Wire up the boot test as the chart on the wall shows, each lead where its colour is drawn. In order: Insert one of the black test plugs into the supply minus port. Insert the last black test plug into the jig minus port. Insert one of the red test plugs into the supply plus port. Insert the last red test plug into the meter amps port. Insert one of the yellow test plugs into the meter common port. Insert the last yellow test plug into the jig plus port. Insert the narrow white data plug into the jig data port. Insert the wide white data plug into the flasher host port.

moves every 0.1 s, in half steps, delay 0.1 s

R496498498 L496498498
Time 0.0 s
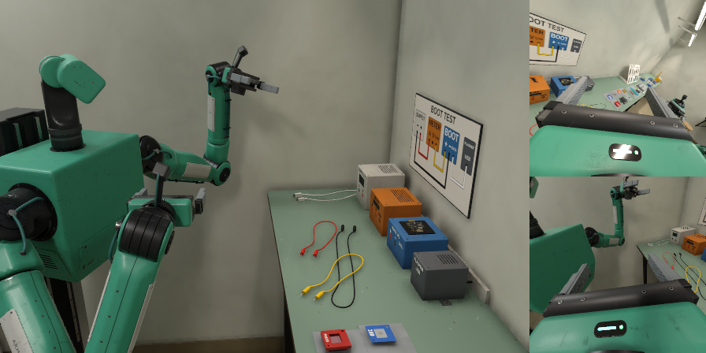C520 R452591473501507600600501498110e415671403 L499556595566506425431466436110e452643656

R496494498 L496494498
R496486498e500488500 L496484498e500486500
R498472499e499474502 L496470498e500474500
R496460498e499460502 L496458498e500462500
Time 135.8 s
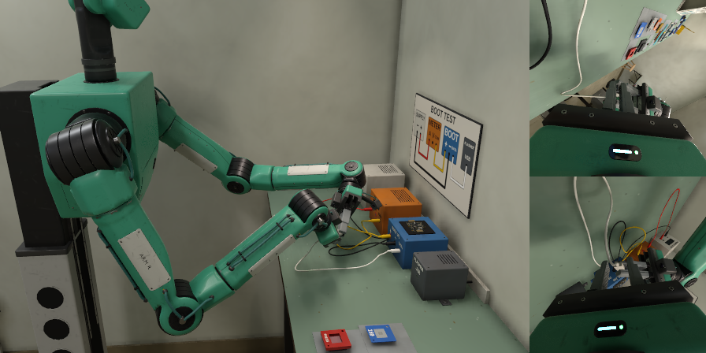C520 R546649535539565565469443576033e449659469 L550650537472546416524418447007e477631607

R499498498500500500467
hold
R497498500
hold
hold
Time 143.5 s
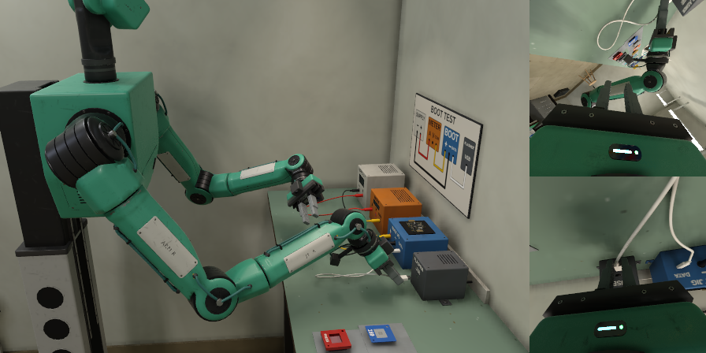C520 R585670510564577504493500600015e469649467 L531644547508538408567430477025e443649627

R497498500
hold
hold
R499498498
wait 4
R500496497
R503496495
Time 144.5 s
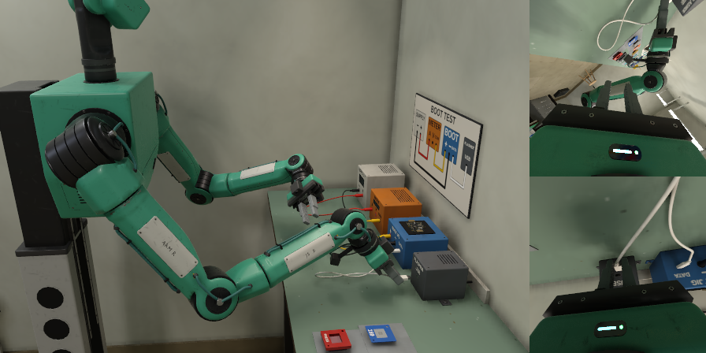C520 R586670510564577504493500600015e469649467 L530644547508538408567430477025e443649627

R505494493501502502500
R506494492
R508492494500500503500
R506494492
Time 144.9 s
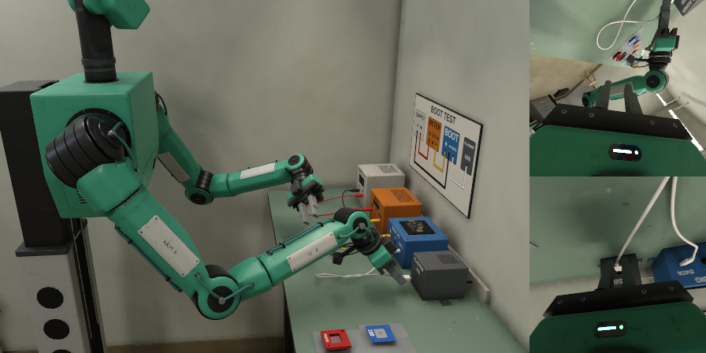C520 R587669509563577504493500600015e470648467 L530644547508538408567430477025e443649627

R508494494
R509498498
R510498500
R508498501
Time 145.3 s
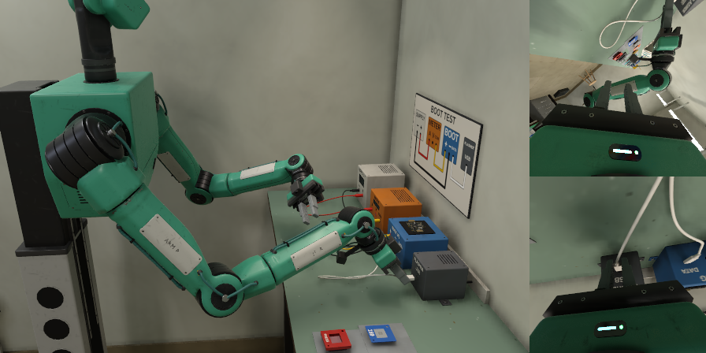C520 R589668508563578504493500600015e472646467 L530644547508538408567430477025e443649627

R510496500
R514498499
R517498499
R519498498
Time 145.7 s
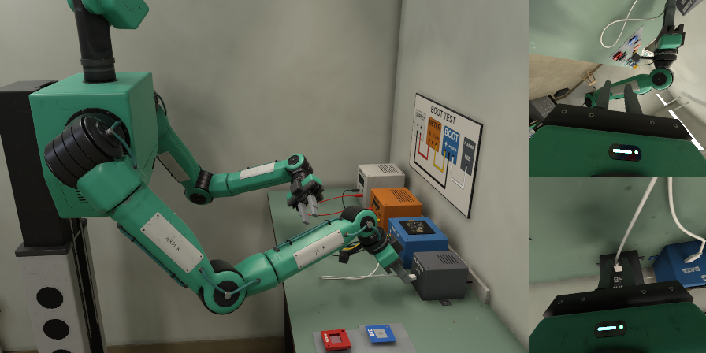C520 R590668509562578504493500600015e474645468 L530644547508538408567430477025e443649627

R522498498
R523498499
R524500498
R528500500
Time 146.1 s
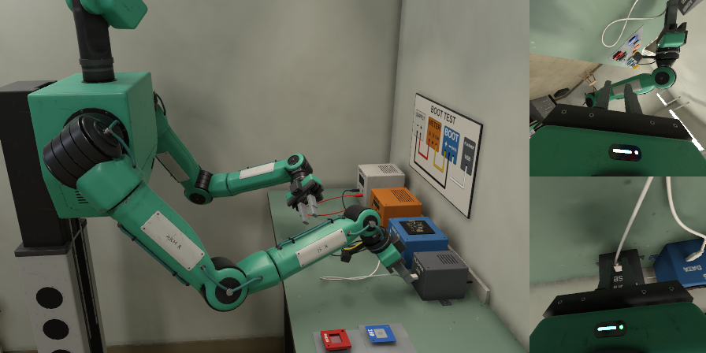C520 R591668509561579504494500600015e475644469 L530643547508538408567430477025e443649627

R502502499500500500500
R502500499500500497500
hold
hold
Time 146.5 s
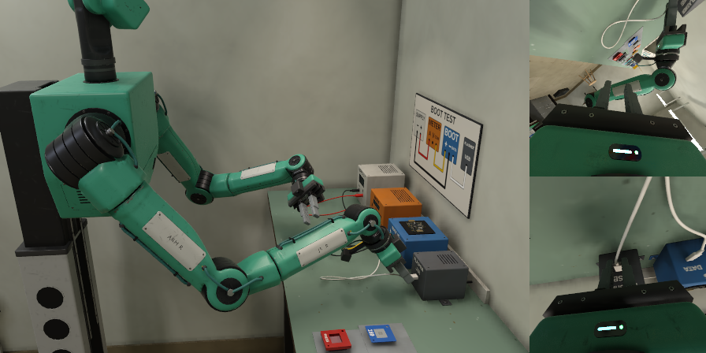C520 R591668509561579504494500600015e475644469 L531644547508538408567430477025e443649627

hold
hold
R500500497499498496500
R497500497
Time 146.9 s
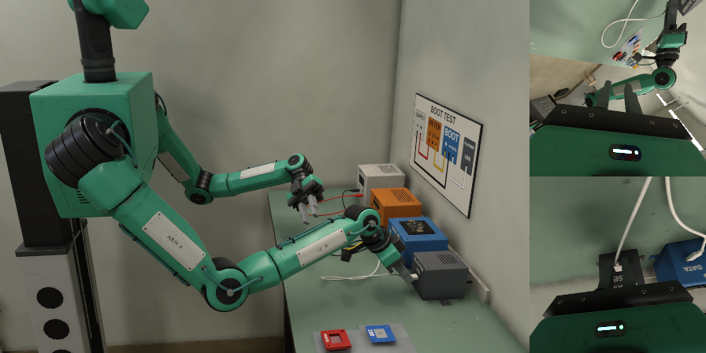C520 R591668509561579504494499600015e474645469 L531644547508538408567430477025e443649627

hold
hold
R496500498499500498518
hold
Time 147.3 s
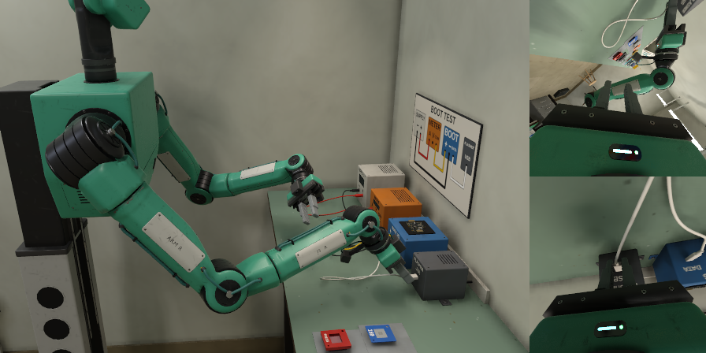C520 R591668509562578504493500600025e474645468 L531644547508538408567430477025e443649627

hold
R499496498
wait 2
R497494500
R487480497
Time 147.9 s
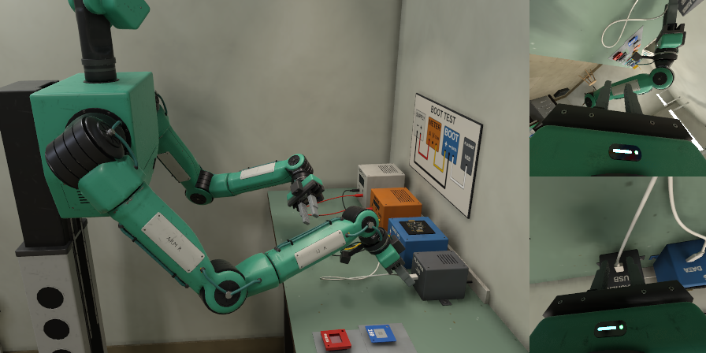C520 R591668509562578504493500600033e474645468 L530644547508538408567430477025e443649627

R475462495
R457448489
R440442480
R430448472
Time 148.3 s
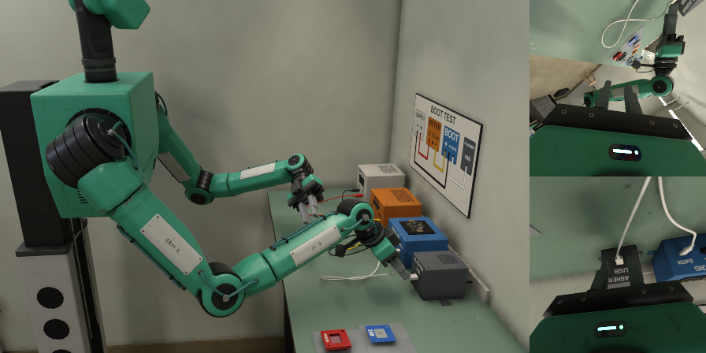C520 R585660507562578504493500600033e470648465 L531644547508538408567430477025e443649627

R425456465
R422462461
R423468459
R431474463
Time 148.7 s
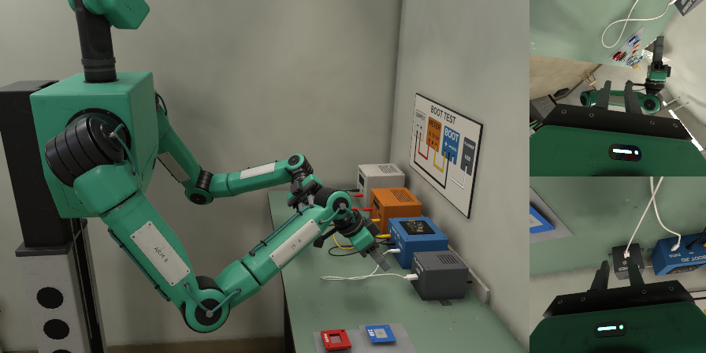C520 R569651500563578504493500600033e461654459 L530644547508538408567430477025e443649627

R441478468
R455484477
R470490483
R485494491
